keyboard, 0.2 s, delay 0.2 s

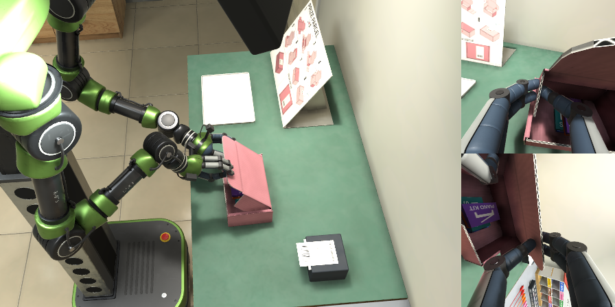R -48 1211 825, 93 37 10, 36 -93 4, 3, tips 0 -12 146, 12 8 147, -12 8 147. L -27 1296 976, 91 39 14, 17 -4 -99, 0, tips 0 9 143, 12 -5 144, -12 -8 145. Base. Camera 1434, -3 80 59, 100 3 0

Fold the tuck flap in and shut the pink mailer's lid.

R> x3 thumb 0 7 -4 index 0 -6 -3 middle 0 -4 -2 L> a2 r1 w2 i1 e1 z4 thumb 0 2 0 index 0 -5 1 middle 0 -3 0
